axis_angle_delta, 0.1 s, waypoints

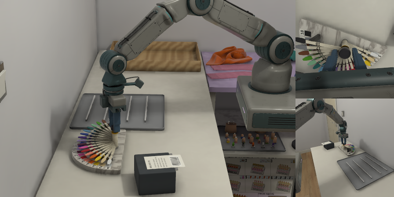R 624 299 102, 0 -1 -100, -43 90 -1, 34. Base. Camera 434 1792 806, 5 -93 -37, -100 -5 0

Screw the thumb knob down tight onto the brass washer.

position: 0.0 0.0 0.0; rotation: 0.00 0.00 1.00 41.2
base: 0.0 0.0 0.0
